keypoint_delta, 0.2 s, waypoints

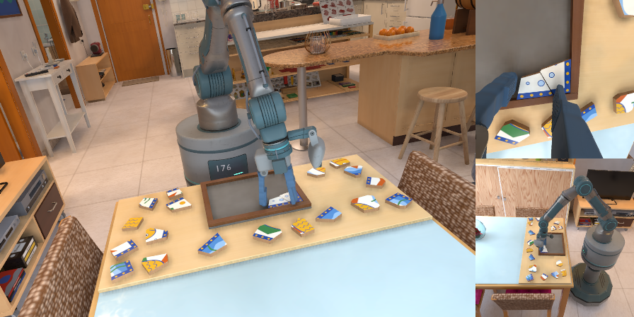R 83 506 779, 17 98 -3, 97 -17 -15, 62. Base. Camera 1295, -5 43 90, 99 11 0

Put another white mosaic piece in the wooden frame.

R500493500499500500499500500 B500500500
